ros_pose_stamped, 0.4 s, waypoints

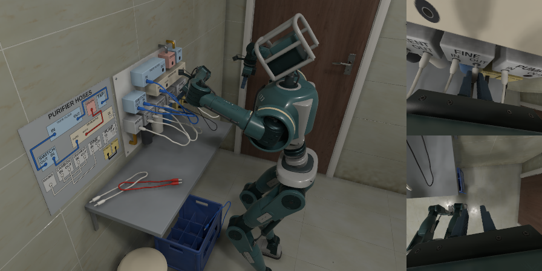R 299 -343 1052, 17 1 -98, 14 -99 1, 28. L 575 -80 1041, 65 -1 -76, -1 -100 1, 13. Base. Camera -67 1208 1763, 30 -77 -56, -93 -37 1
right_pose: {position: {x: 0.2990, y: -0.3433, z: 1.0522}, orientation: {x: -0.994, y: -0.071, z: -0.087, w: 0.000}}
right_gripper: {position: 0.0276}
left_pose: {position: {x: 0.5748, y: -0.0804, z: 1.0408}, orientation: {x: 0.937, y: -0.006, z: 0.348, w: 0.005}}
left_gripper: {position: 0.0129}
base: {forward: 0.0000, left: 0.0000, turn_left: 0.000}

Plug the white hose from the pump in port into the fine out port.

right_pose: {position: {x: 0.2998, y: -0.3434, z: 1.0521}, orientation: {x: -0.994, y: -0.071, z: -0.086, w: 0.000}}
left_pose: {position: {x: 0.5828, y: -0.0794, z: 1.0398}, orientation: {x: 0.937, y: -0.006, z: 0.348, w: 0.005}}
left_gripper: {position: 0.0000}
base: {forward: 0.0003, left: 0.0000, turn_left: 0.000}
